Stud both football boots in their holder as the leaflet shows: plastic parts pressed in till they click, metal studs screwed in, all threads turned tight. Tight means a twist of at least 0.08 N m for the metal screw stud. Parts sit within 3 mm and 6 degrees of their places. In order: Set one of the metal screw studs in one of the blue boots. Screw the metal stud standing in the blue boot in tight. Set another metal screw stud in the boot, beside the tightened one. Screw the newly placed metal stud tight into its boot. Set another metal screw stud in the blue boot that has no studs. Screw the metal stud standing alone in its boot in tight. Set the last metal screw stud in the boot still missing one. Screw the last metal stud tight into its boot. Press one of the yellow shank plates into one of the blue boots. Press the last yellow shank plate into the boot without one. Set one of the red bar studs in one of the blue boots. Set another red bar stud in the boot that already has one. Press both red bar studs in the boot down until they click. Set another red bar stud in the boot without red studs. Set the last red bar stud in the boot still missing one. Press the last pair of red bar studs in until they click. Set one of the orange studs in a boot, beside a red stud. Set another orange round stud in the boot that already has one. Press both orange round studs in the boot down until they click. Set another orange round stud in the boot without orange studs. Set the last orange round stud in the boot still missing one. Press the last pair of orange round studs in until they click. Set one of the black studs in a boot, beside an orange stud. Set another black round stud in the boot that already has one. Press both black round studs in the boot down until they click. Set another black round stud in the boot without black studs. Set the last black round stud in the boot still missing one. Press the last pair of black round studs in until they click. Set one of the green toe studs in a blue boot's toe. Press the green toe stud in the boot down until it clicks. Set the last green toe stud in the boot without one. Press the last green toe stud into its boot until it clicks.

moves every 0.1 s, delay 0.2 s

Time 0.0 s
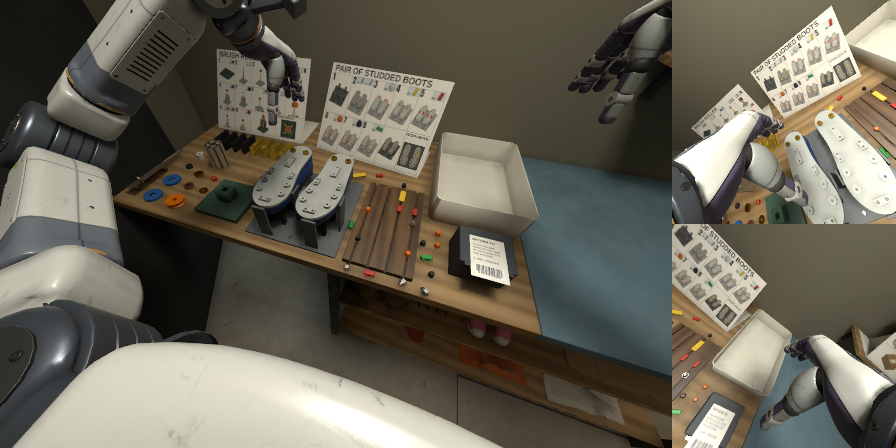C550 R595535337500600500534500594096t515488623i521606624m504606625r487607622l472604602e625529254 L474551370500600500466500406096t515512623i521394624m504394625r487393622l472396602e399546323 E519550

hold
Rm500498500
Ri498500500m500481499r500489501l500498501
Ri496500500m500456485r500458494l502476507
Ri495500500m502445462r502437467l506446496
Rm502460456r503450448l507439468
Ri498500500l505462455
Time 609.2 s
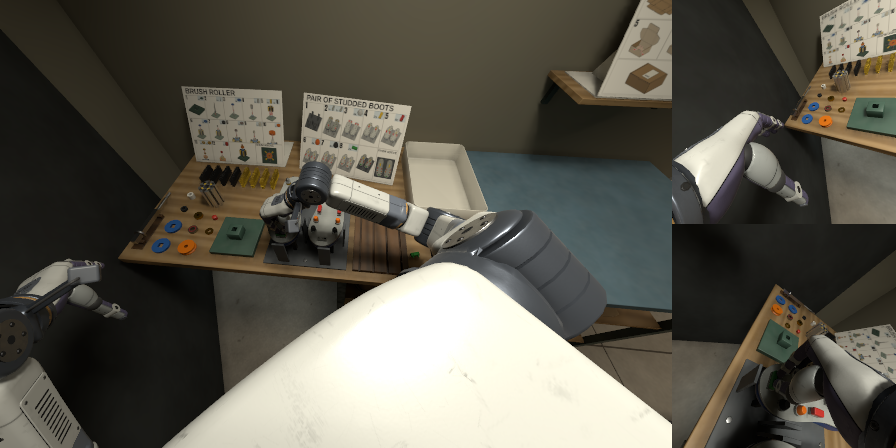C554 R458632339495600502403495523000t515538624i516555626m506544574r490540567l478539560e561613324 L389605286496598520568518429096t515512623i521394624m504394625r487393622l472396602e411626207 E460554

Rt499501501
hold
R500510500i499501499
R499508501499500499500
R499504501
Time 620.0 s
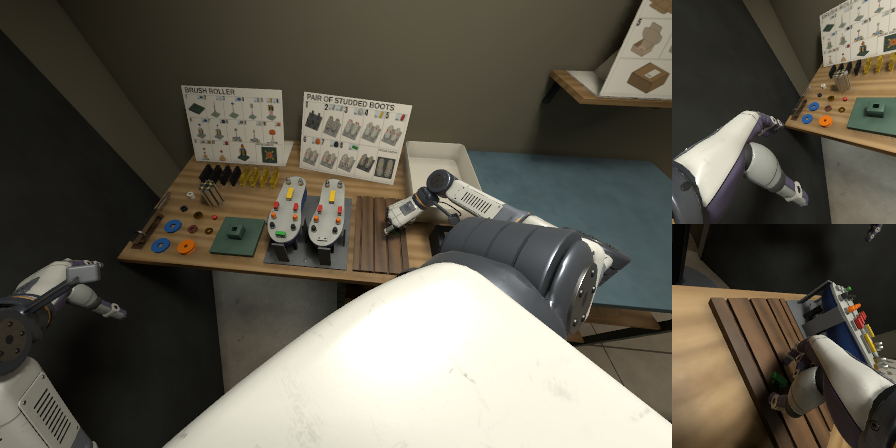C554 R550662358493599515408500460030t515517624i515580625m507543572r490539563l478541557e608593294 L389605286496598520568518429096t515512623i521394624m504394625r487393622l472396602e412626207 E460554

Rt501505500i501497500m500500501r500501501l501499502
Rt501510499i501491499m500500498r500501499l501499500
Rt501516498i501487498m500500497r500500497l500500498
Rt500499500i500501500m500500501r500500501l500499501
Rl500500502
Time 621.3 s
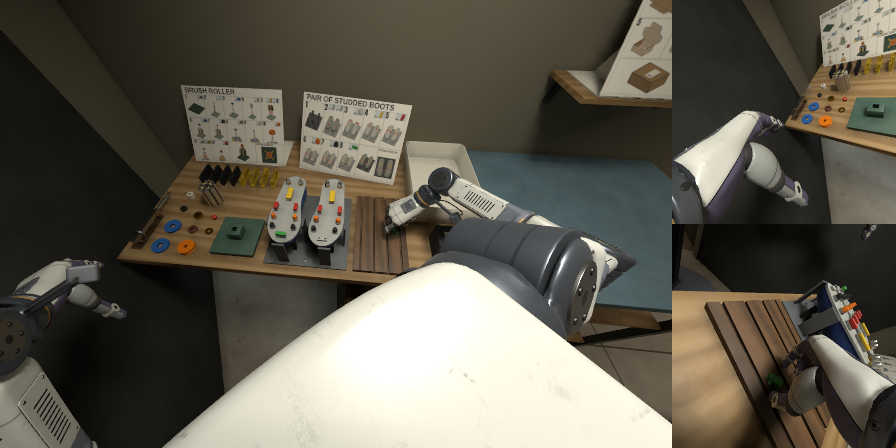C554 R550660358493598517406499465025t515519624i515575625m507544575r490540566l479539559e609593290 L389605286496598520568518429096t515512623i521394624m504394625r487393622l472396602e412626207 E460554

R499497500502513500500e504500485
R499497500503513501500
R499497499503514501500
R499497499503515500500
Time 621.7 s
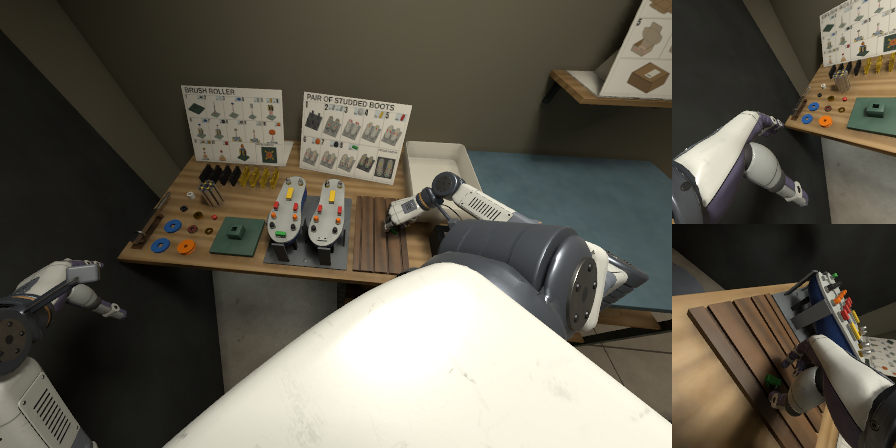C554 R550658358496598520402500479025t515519624i515575625m507544575r490540566l479539559e610594286 L389605286496598520568518429096t515512623i521394624m504394625r487393622l472396602e412626207 E460554

R499497499503516500500
R499498500503516500500
R498498500503516500500
R498497500503517499500
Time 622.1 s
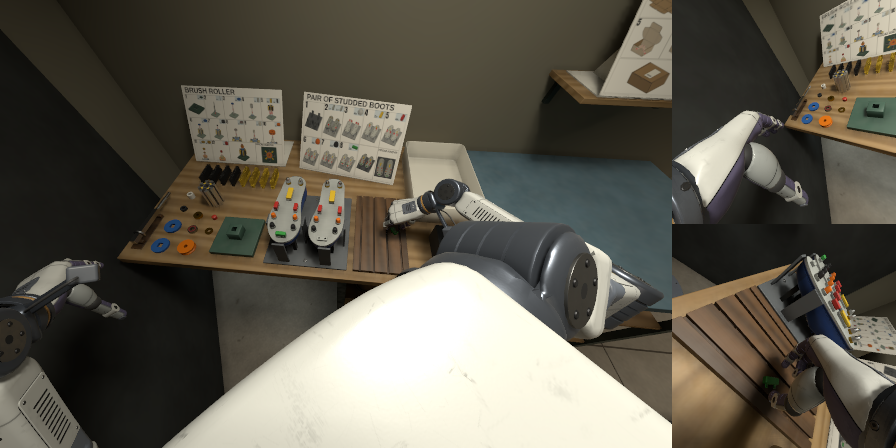C554 R550657358500597524400500502025t515519624i515575625m507544575r490540566l479539559e611595277 L389605286496598520568518429096t515512623i521394624m504394625r487393622l472396602e412626207 E460554

R498497499503518499500
R499497499503519499500
R498498499503519499500
R498497500504520499500
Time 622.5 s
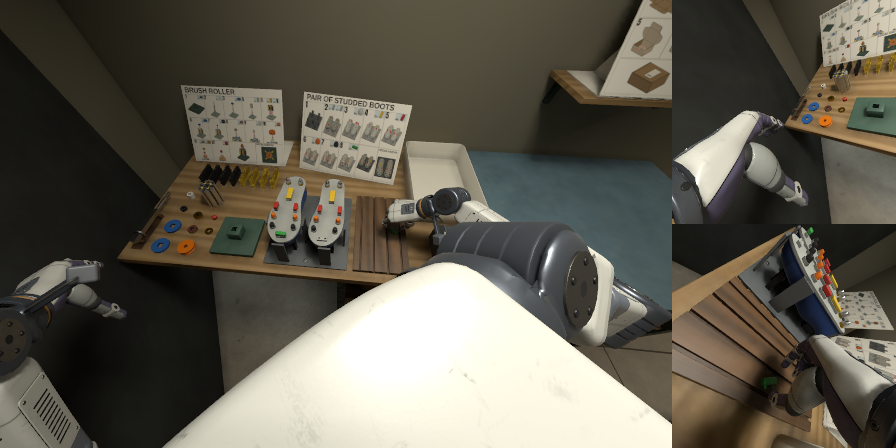C554 R549656358506596527403500522025t515519624i515575625m507544575r490540566l479539559e610597273 L389605286496598520568518429096t515512623i521394624m504394625r487393622l472396602e412626207 E460554

R498497500504520498500
R498497500504521498500
R498497500503522498500
R498498500503522497500
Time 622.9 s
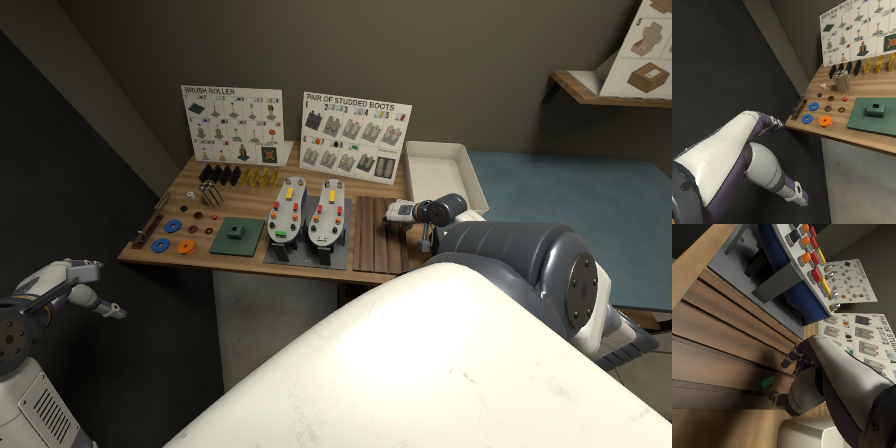C554 R549655357515595528412500547025t515519624i515575625m507544575r490540566l479539559e605604265 L389605286496598520568518429096t515512623i521394624m504394625r487393622l472396602e411626207 E460554

R498498501503523497500
R497498501503523496500
R497499501503523496500
R498499501503522496500
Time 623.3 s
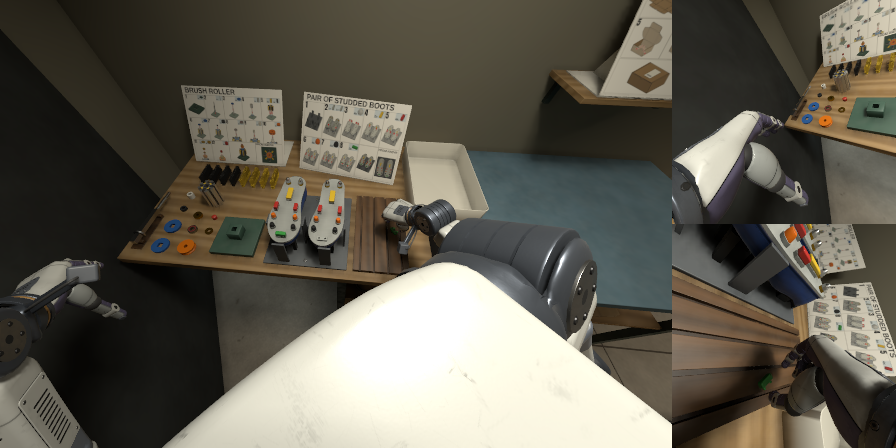C554 R549654358526593526430500571025t515519624i515575625m507544575r490540566l479539559e592615258 L389605286496598520568518429096t515512623i521394624m504394625r487393622l472396602e411626207 E460554

R498501500502520496500e471516500
R499501500501514497500e486507504
hold
R501501501500502500500
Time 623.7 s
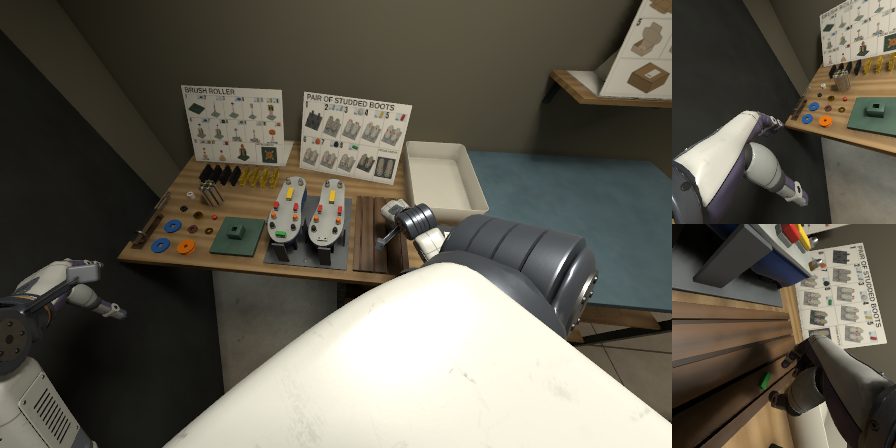C554 R548654357537591519454500589025t515519624i515575625m507544575r490540566l479539559e578625255 L389605286496598520568518429096t515512623i521394624m504394625r487393622l472396602e412626207 E460554

hold
R500499500
R500500500501500499500
R500501499503499494500
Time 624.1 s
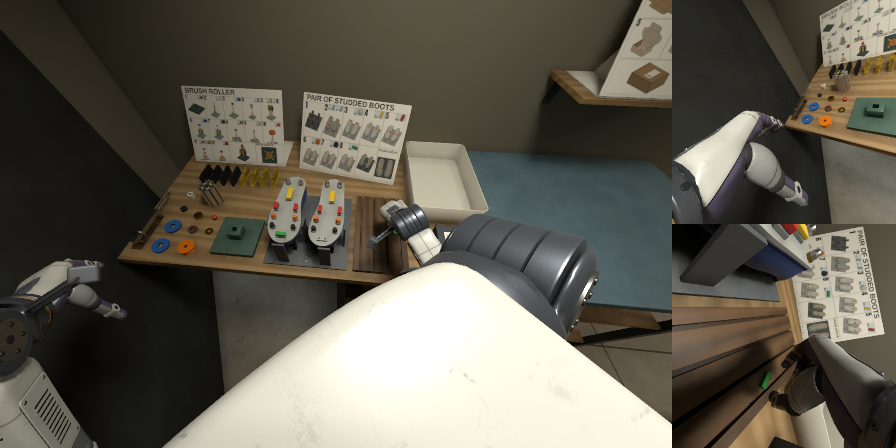C554 R548654358539590517460500591025t515519624i515575625m507544575r490540566l479539559e576626256 L389605286496598520568518429096t515512623i521394624m504394625r487393622l472396602e412626207 E460554

R500503499505498488500
R499504498507498484500e502499497
R499505499508498483500e507497500
R499505499509498483500e505497498
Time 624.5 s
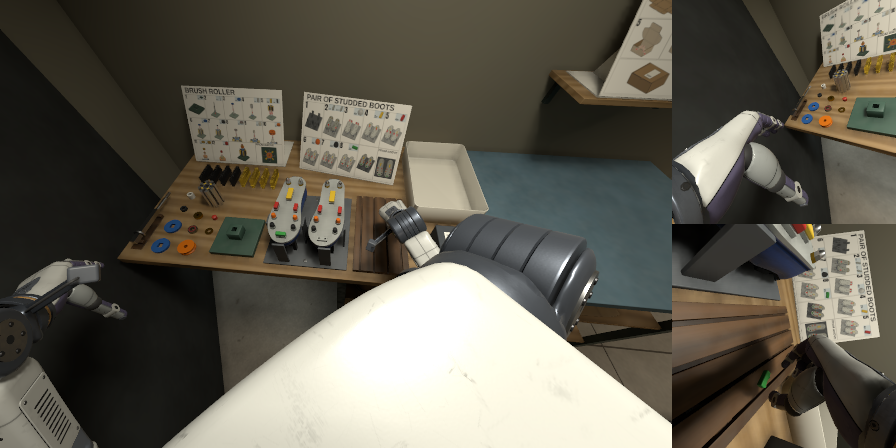C554 R548655357546587521459500591025t515519624i515575625m507544575r490540566l479539559e575626255 L389605286496598520568518429096t515512623i521394624m504394625r487393622l472396602e412626207 E460554

R499506499508497483500e498500495
R498506498508498484500e499500497
R498508498507498485500e500500499
R499512499506498489500e504498502
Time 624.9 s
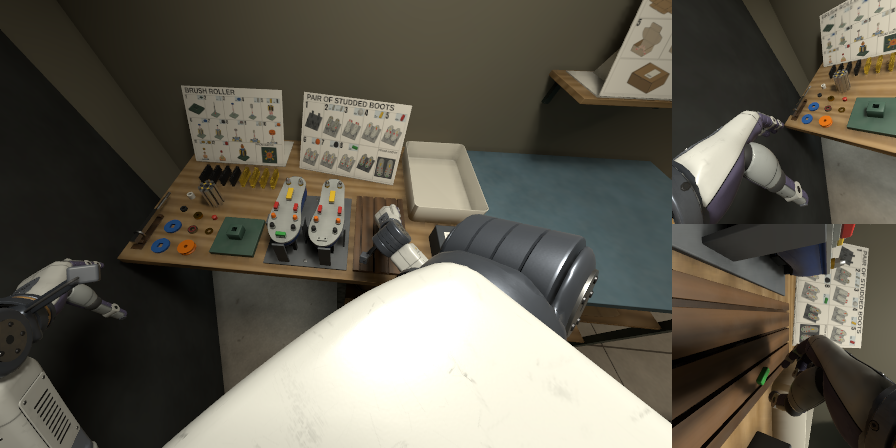C554 R549656357565569532456501590025t515519624i515575625m507544575r490540566l479539559e576625254 L389605286496598520568518429096t515512623i521394624m504394625r487393622l472396602e412626207 E460554

R500516500504498493500e503499502
R500516500e501500501
R500513500
hold
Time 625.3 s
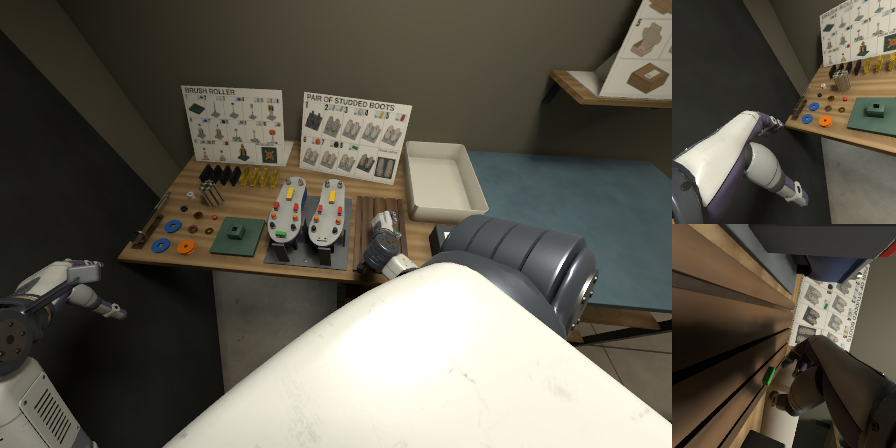C554 R549660357573557538454500589025t515519624i515575625m507544575r490540566l479539559e577625254 L389605286496598520568518429096t515512623i521394624m504394625r487393622l472396602e412626207 E460554

R500503500
hold
hold
Rt500505500i500496500
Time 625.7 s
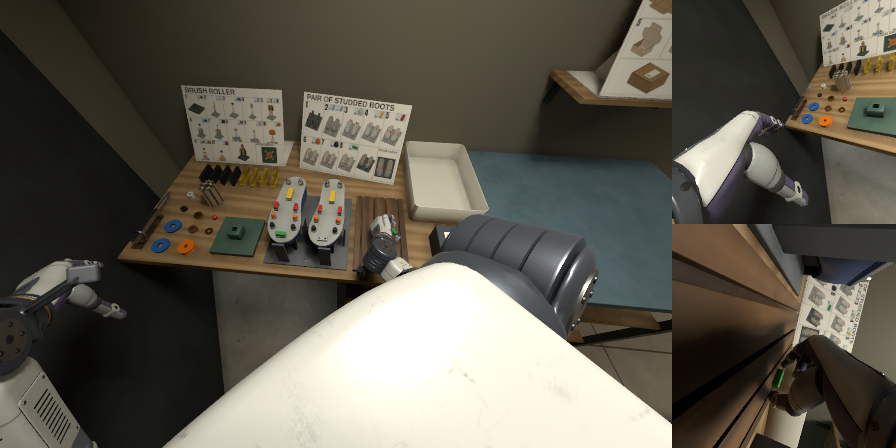C554 R549663357573557538453500589025t515519624i515575625m507544575r490540566l479539559e577625254 L389605286496598520568518429096t515512623i521394624m504394625r487393622l472396602e412626207 E460554

hold
Ri500496500
Rt500503500i500496500
Rt500503500
Rt499503500i499496500
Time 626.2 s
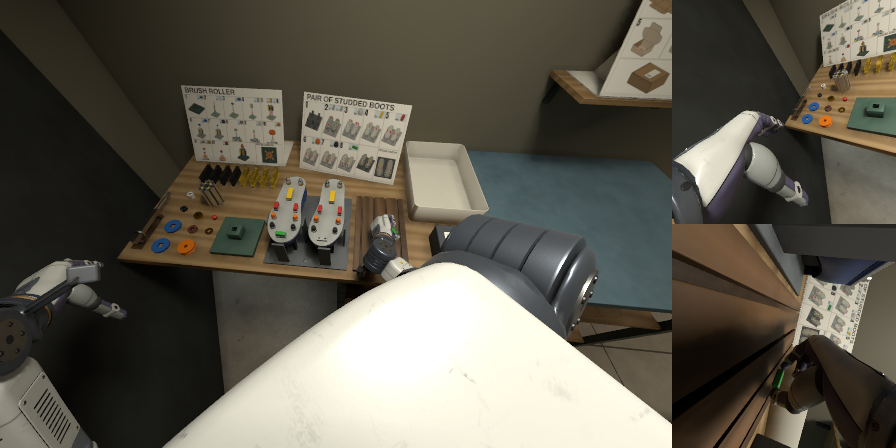C554 R549663357573557538453500589017t516524624i515569625m507544575r490540566l479539559e577625254 L389605286496598520568518429096t515512623i521394624m504394625r487393622l472396602e412626207 E460554

Rt499504500i499496500
Rt500501500i500498500
Rt501507498i502493498m500500498r500500499l500500499
Rt501512497i502488497m500500497r500500497l501500497
Rt501514496i502488496m500500497
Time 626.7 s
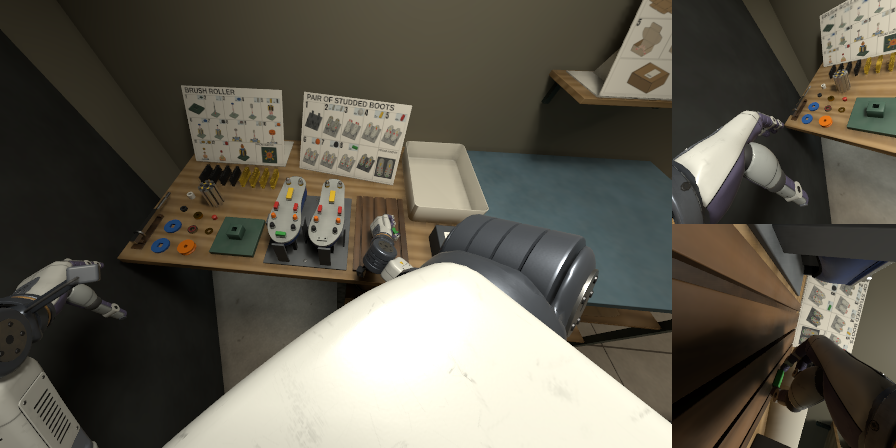C554 R549663357573557538453500589015t515526624i515567625m507544574r490540566l478539559e577625254 L389605286496598520568518429096t515512623i521394624m504394625r487393622l472396602e412626207 E460554

Rt501514497i501487497m500500497r500500497
Rm500500497r500500497l500500498
Rm500500497l500500498
Rm500500497r500500497l500500498
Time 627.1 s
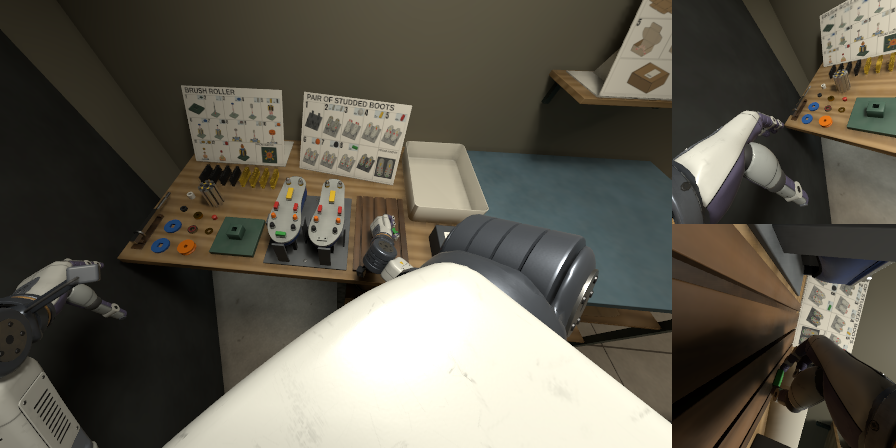C554 R549663357573557538453500589013t515527624i515567625m507544571r491540562l479540557e577625254 L389605286496598520568518429096t515512623i521394624m504394625r487393622l472396602e412626207 E460554

R500499500i502486496m500500497r500500497l500501498
R500494500
R500488499500500501500m500500497r499501498l500501498
R499484499498498504500
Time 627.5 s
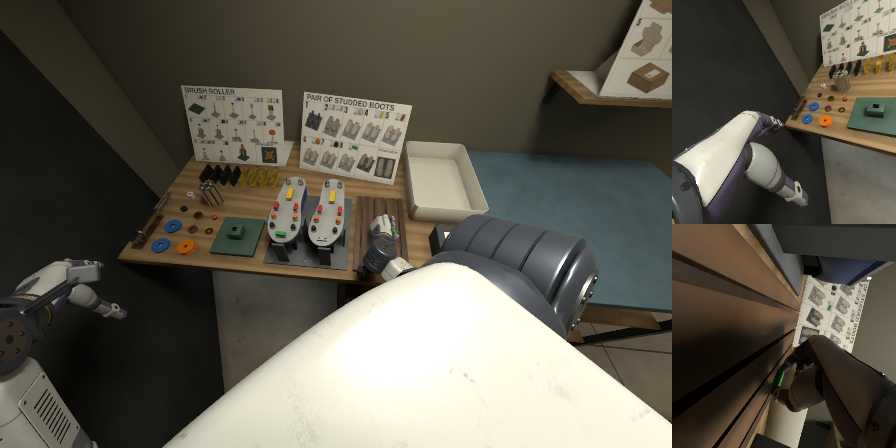C554 R549662357573557538453500589013t515527624i515567625m507544566r491540559l479540553e577625254 L389605286496598520568518429096t515512623i521394624m504394625r487393622l472396602e412626207 E460554

R498483498495495508500
R496481497492491512500i502487496m500501498r500501499l500501498
R494478495490489515500
R488473492487486518500
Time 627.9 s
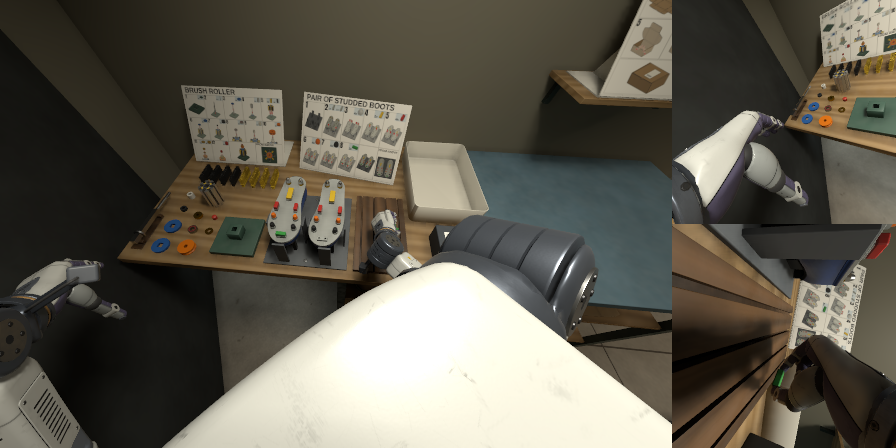C554 R548657357567563539450500587013t515527624i515567625m507544564r490541557l478541552e580624254 L389605286496598520568518429096t515512623i521394624m504394625r487393622l472396602e412626207 E460554

R482471490484484521500r500501499e544467525
R474469488480482522500e544464536
R469469487477481523500
R463470486475481521500
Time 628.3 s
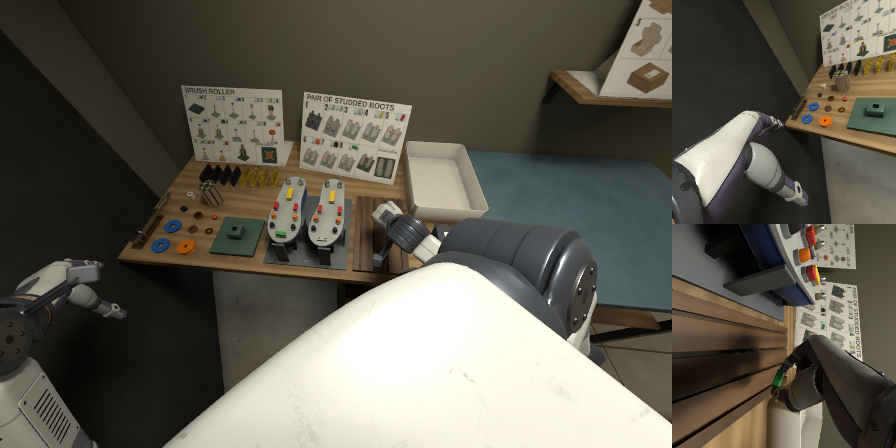C554 R541647354541584536434500575014t515527624i515566625m507545563r490542556l478542551e594614260 L389605286496598520568518429096t515512623i521394624m504394625r487393622l472396602e412626207 E460554

R459471486474481520500
R454474486472481518500
R450476485471481517500
R446480485470481515500
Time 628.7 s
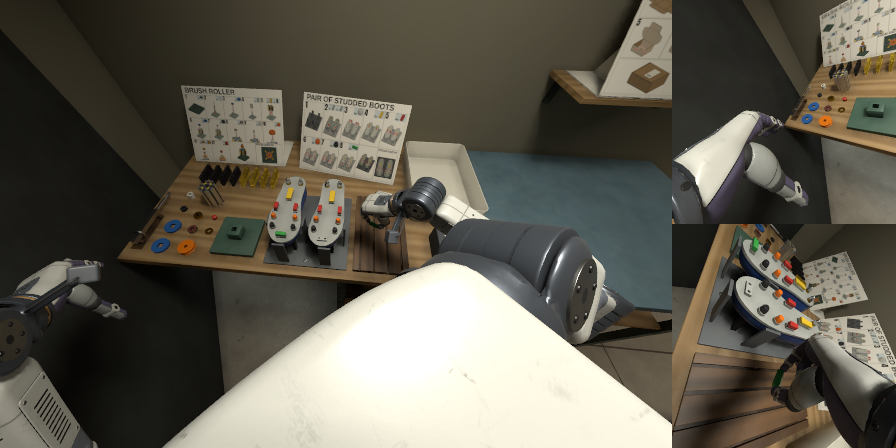C554 R525636347509599512417501555014t515527624i515566625m507545563r490542556l478542550e606602278 L389605286496598520568518429096t515512623i521394624m504394625r487393622l472396602e412626207 E460554

R445484485469481513500e474497563
R445491486469482510500e462506558
R446497487470482508500e452518548
R457506490476486506500e454522532
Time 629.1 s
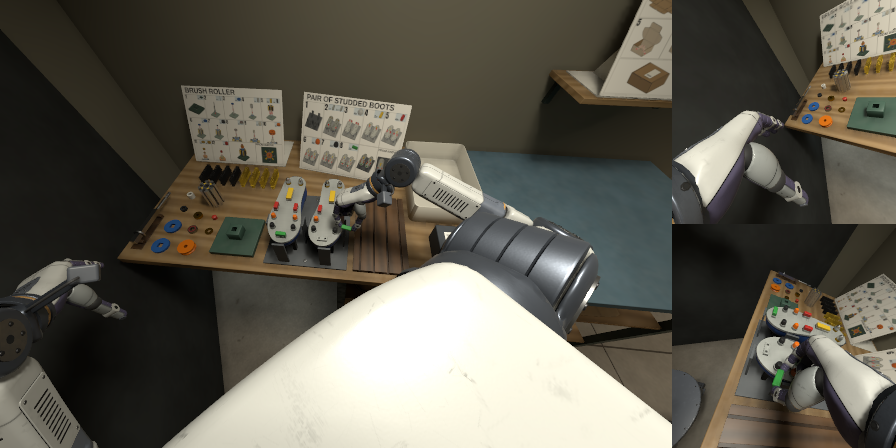C554 R504629339492596472405501531014t515527624i515566625m507545563r490542556l478542550e602597302 L389605286496598520568518429096t515512623i521394624m504394625r487393622l472396602e411626207 E460554

R470512494483490504500
R486511497491495502500
R495505499
hold
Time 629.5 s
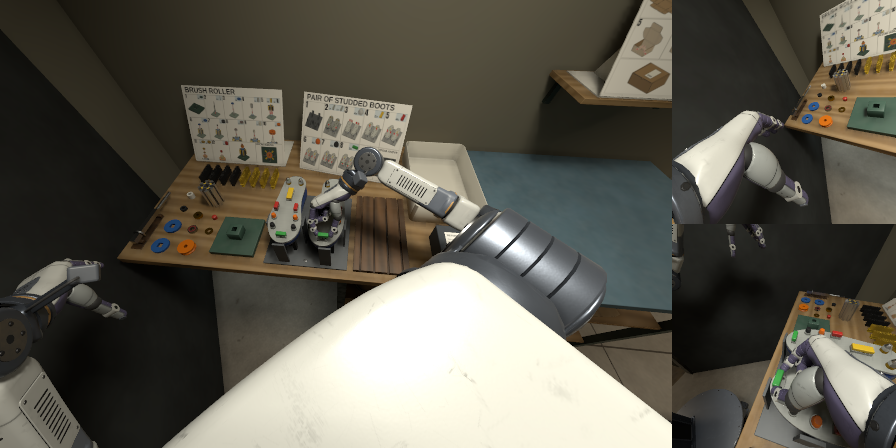C554 R489631335493583444401501513014t515527624i515566625m507545563r490542556l478542550e586604316 L389605286496598520568517429096t515512623i521394624m504394625r487393622l472396602e412626207 E460554

R500500500500500500500
hold
hold
R500504504500499503500
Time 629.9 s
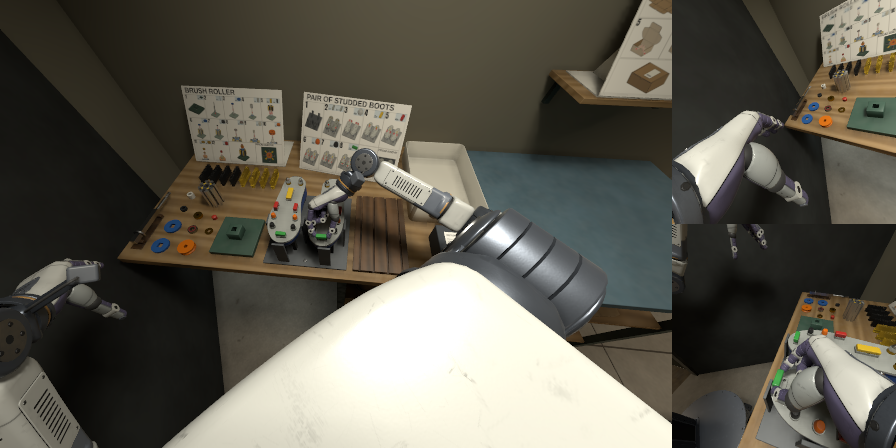C554 R488631335493582443401500512014t515527624i515566625m507545563r490542556l478542550e583605317 L389605286496598520568518429096t515512623i521394624m504394625r487393622l472396602e411626207 E460554

R501507507500498505500
R501506506
hold
hold
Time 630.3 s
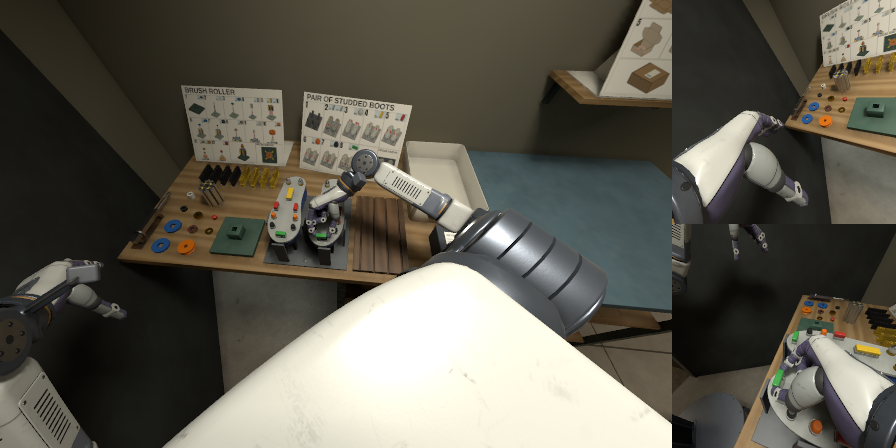C554 R489633336491582443401496511014t515527624i515566625m507545563r490542556l478542550e583606316 L389605286496598520568518429096t515512623i521394624m504394625r487393622l472396602e412626207 E460554

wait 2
R500501500
hold
R500502500
R500503500
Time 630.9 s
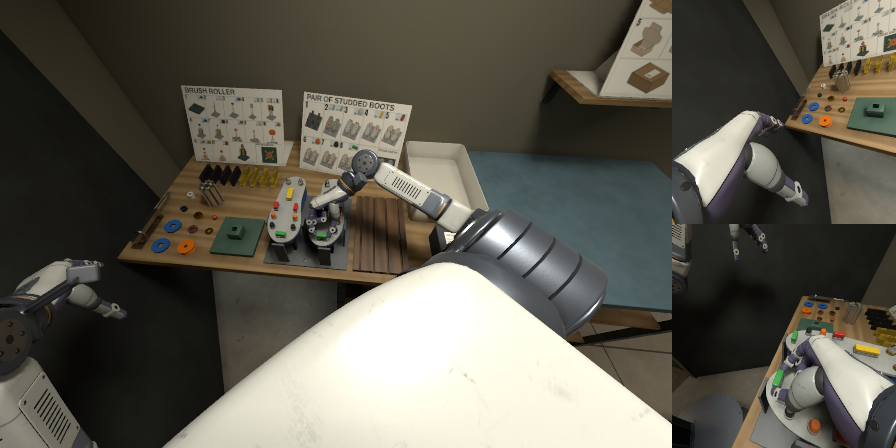C554 R488633337491582443401496511014t515527624i515566625m507545563r490542556l478542550e582607316 L389605286496598520568518429096t515512623i521394624m504394625r487393622l472396602e412626207 E460554

R500504500
R500504500
hold
R500500500
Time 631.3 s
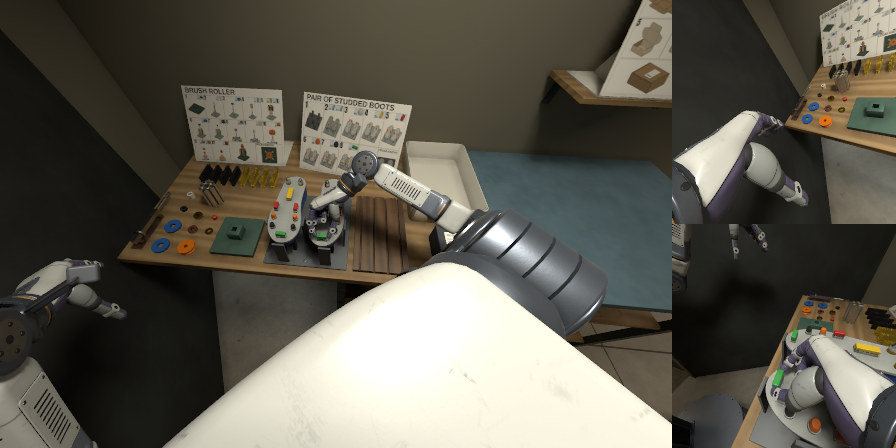C554 R488634337491582443401496511014t515526624i515566625m507545563r490542556l478542550e582607316 L389605286496598520568518429096t515512623i521394624m504394625r487393622l472396602e412626207 E460554

hold
hold
hold
hold
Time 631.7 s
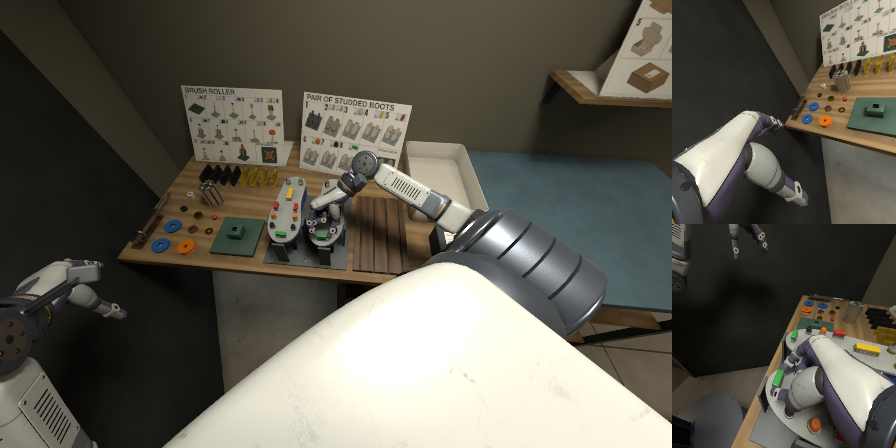C554 R489634337491582443401496511014t516526624i515566625m507545563r490542556l478542550e582607316 L389605286496598520568518429096t515512623i521394624m504394625r487393622l472396602e412626207 E460554

hold
hold
R500499500
R500497500
hold
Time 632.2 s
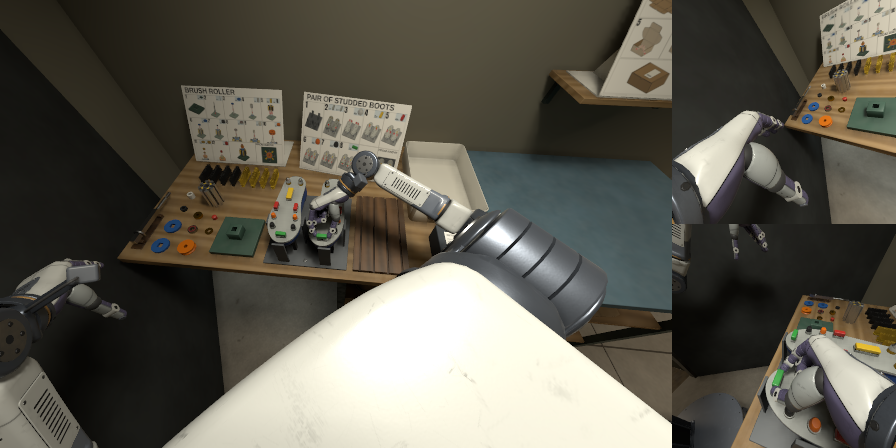C554 R489634337491582443401496511014t516526624i515566625m507545563r490542556l478542550e582607316 L389605286496598520568518429096t515512623i521394624m504394625r487393622l472396602e412626207 E460554

R499498500
hold
hold
hold
